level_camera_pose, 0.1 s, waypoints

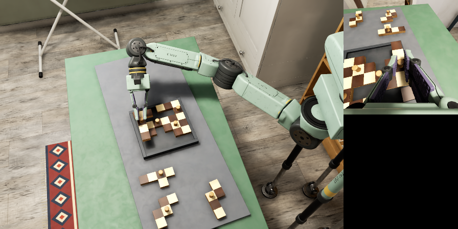R -123 1053 701, 6 60 -80, -100 0 -8, 15. Base. Camera 1163, -1 83 55, 100 1 0
R469763425506560420400500492015 B500500500

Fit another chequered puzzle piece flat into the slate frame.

R469769424509561421401500489000
